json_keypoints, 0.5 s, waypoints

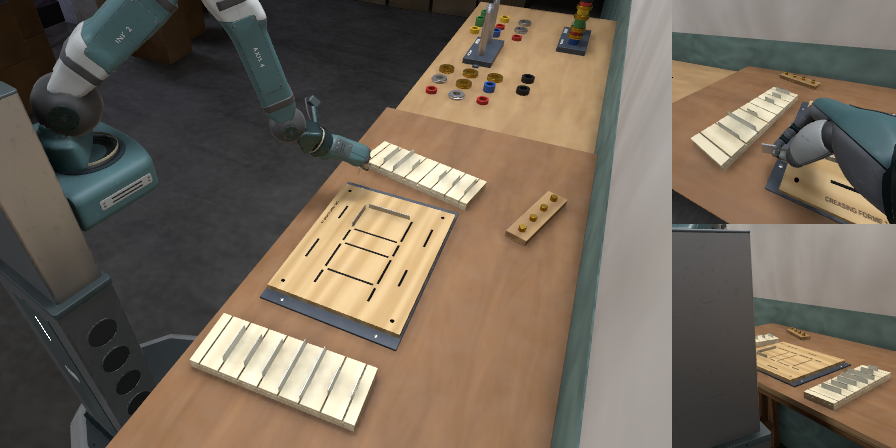R 528 -321 82, 61 14 -78, 20 -98 -2, 0, tips 15 41 123, 17 52 125, 6 45 64. Base. Camera -307 -861 769, 60 44 -66, 59 -81 0
{"arm": {"points": [454.9, -338.2, 175.7, 525.6, -311.5, 82.0, 529.7, -331.1, 81.6], "thumb": [14.8, 40.7, 123.4], "index": [17.1, 52.4, 125.4], "middle": [6.4, 44.6, 63.7]}, "base": [0.0, 0.0, 0.000]}

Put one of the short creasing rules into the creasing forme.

{"arm": {"points": [349.3, -354.2, 163.0, 421.2, -337.9, 67.9, 422.1, -357.9, 67.1], "thumb": [16.5, 50.1, 120.3], "index": [18.5, 42.0, 121.5], "middle": [6.4, 44.6, 63.6]}}
